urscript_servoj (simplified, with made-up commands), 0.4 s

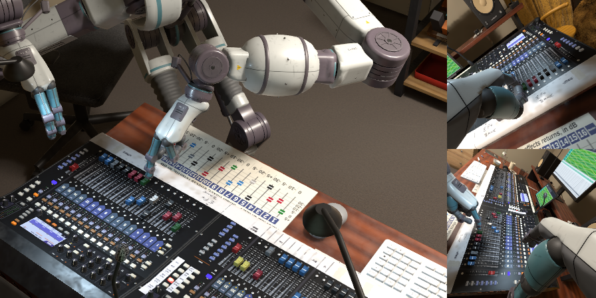R joints -2 57 87 134 -89 102 -169, 361 -564 275, 0 0 -100, 100 0 0, 119, tips 21 -14 152, 30 130 154, 6 130 155. L joints 114 5 -82 116 57 -74 44, 491 -314 106, 1 0 -100, -40 91 0, 0, tips 44 -96 117, 40 -136 149, 7 -50 80. Torso joints 275. Camera 1659 -816 1378, -63 34 -70, 49 87 -2
right: servoj([-0.0372, 0.9979, 1.5259, 2.3303, -1.5531, 1.7847, -2.9493])
right: rq_move(0)
right: set_thumb([0.021, -0.014, 0.152])
right: set_index([0.030, 0.130, 0.154])
right: set_middle([0.006, 0.130, 0.155])
left: servoj([1.9981, 0.0942, -1.4332, 2.0255, 0.9862, -1.2942, 0.7652])
left: rq_move(255)
left: set_thumb([0.044, -0.096, 0.117])
left: set_index([0.040, -0.136, 0.149])
left: set_middle([0.007, -0.050, 0.080])
set_torso([0.275])

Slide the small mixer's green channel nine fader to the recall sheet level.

right: servoj([-0.0379, 0.9984, 1.5260, 2.3324, -1.5541, 1.7855, -2.9480])
left: servoj([1.9992, 0.1191, -1.4452, 2.0779, 0.9815, -1.3029, 0.7952])
left: set_index([0.040, -0.137, 0.149])
